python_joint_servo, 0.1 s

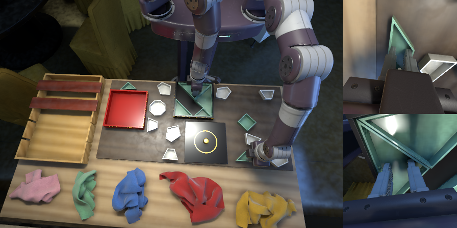R joints -44 26 78 76 61 0 74, 240 -14 837, -1 0 -100, 100 0 -1, 31. L joints 6 88 -9 68 0 33 -96, 559 239 832, 0 0 -100, -100 1 0, 18. Torso joints 837. Base. Camera 667 -79 1645, -34 -5 -94, -7 100 -3
right.servo_j([-0.772, 0.454, 1.355, 1.334, 1.060, 0.003, 1.286])
right.gripper.move(0.031)
left.servo_j([0.099, 1.531, -0.161, 1.191, -0.002, 0.575, -1.674])
left.gripper.move(0.018)
torso.move(0.837)
base.move(0.000, 0.000, 0.000)

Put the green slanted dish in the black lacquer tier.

right.servo_j([-0.772, 0.455, 1.353, 1.335, 1.059, 0.004, 1.286])
left.servo_j([0.100, 1.531, -0.161, 1.191, -0.001, 0.574, -1.676])
left.gripper.move(0.020)
